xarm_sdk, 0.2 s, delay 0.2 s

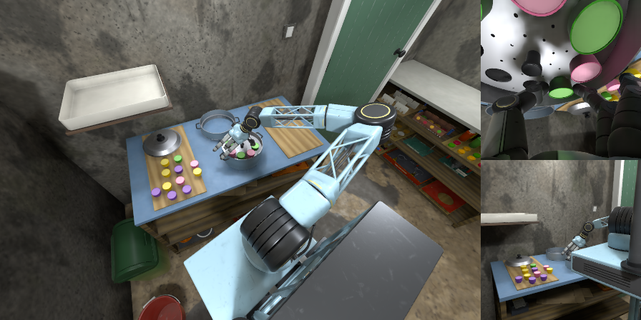R 628 -255 99, 43 25 -87, -28 95 13, 44, tips 0 -35 176, 30 110 168, 0 33 178, -30 110 168. Camera -1 157 926, 48 -37 -80, -61 -79 0
arm.set_servo_cartesian([628.3, -254.8, 99.3, 171.4, 28.3, -167.4])
arm.set_gripper_position(246)
arm.move_thumb(0.0, -34.7, 175.9)
arm.move_index(30.3, 110.4, 168.1)
arm.move_middle(0.0, 32.6, 178.1)
arm.move_ring(-30.3, 110.1, 167.8)

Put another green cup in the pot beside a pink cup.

arm.set_servo_cartesian([628.0, -254.5, 97.7, 171.3, 28.2, -167.5])
arm.set_gripper_position(268)
arm.move_thumb(0.0, -37.2, 175.9)
arm.move_index(30.3, 110.3, 168.2)
arm.move_middle(0.0, 33.3, 178.1)
arm.move_ring(-30.3, 110.8, 167.6)
